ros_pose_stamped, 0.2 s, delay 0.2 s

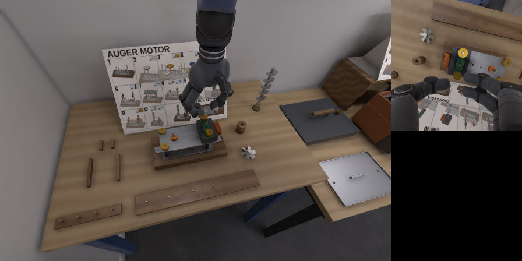R 872 -177 170, -1 0 -100, 4 100 0, 24, tips 0 -25 159, 15 22 160, -15 22 160. Base. Camera 530 34 588, 53 -28 -80, -42 -91 4
pose: {position: {x: 0.8718, y: -0.1772, z: 0.1701}, orientation: {x: -0.021, y: -1.000, z: 0.001, w: 0.004}}
gripper: {position: 0.0238}
thumb: {thumb_x: 0.0000, thumb_y: -0.0245, thumb_z: 0.1586}
index: {index_x: 0.0152, index_y: 0.0221, index_z: 0.1603}
middle: {middle_x: -0.0152, middle_y: 0.0215, middle_z: 0.1601}
base: {forward: 0.0000, left: 0.0000, turn_left: 0.000}

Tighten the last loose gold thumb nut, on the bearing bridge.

pose: {position: {x: 0.8729, y: -0.1773, z: 0.1509}, orientation: {x: -0.031, y: -0.999, z: 0.004, w: 0.002}}
gripper: {position: 0.0220}
thumb: {thumb_x: 0.0000, thumb_y: -0.0231, thumb_z: 0.1582}
index: {index_x: 0.0152, index_y: 0.0211, index_z: 0.1596}
middle: {middle_x: -0.0152, middle_y: 0.0210, middle_z: 0.1594}
base: {forward: 0.0001, left: 0.0000, turn_left: 0.000}
